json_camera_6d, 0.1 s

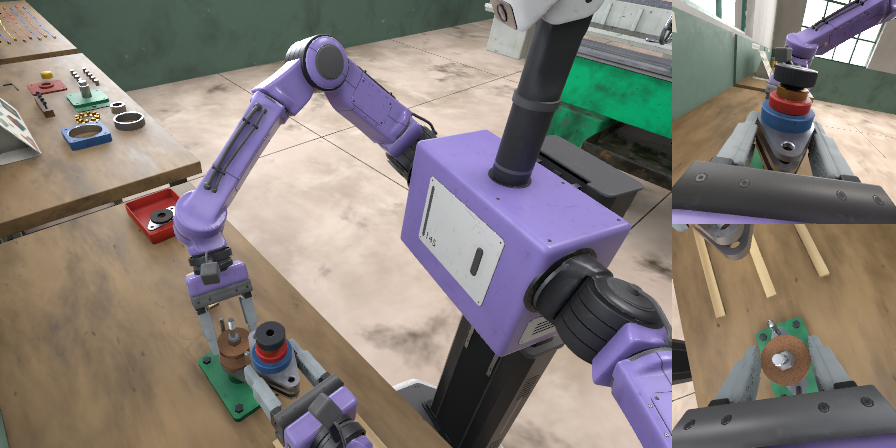R -171 192 716, 24 96 12, -88 27 -39, 58. L -86 194 591, -64 -50 59, 77 -37 52, 58. Base. Camera 718, 4 -79 -62
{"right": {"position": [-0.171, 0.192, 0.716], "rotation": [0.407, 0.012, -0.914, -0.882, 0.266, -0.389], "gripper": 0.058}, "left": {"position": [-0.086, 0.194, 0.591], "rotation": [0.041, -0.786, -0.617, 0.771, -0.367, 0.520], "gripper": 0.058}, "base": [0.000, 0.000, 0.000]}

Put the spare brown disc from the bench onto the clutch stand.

{"right": {"position": [-0.171, 0.209, 0.728], "rotation": [0.407, 0.011, -0.913, -0.882, 0.265, -0.390], "gripper": 0.048}, "left": {"position": [-0.085, 0.193, 0.590], "rotation": [0.044, -0.785, -0.618, 0.771, -0.367, 0.520], "gripper": 0.048}, "base": [0.000, 0.000, 0.000]}
